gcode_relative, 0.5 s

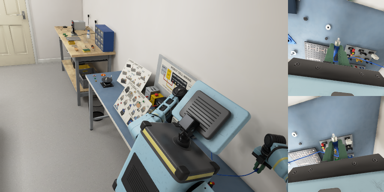R 481 -193 315, 0 1 -100, 0 -100 -1, 13. L 484 104 315, 1 2 -100, 0 -100 -2, 13. Base. Camera -502 -509 1156, 46 72 -52, 87 -47 12

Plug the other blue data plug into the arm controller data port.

T1 G91 G1 X0.0 Y0.0 Z0.0 A0.0 B0.0 C0.0 S0.5
T2 G91 G1 X0.0 Y0.0 Z0.0 A0.0 B0.0 C0.0 S0.4
M100 (base) 0.0 20.2 0.0
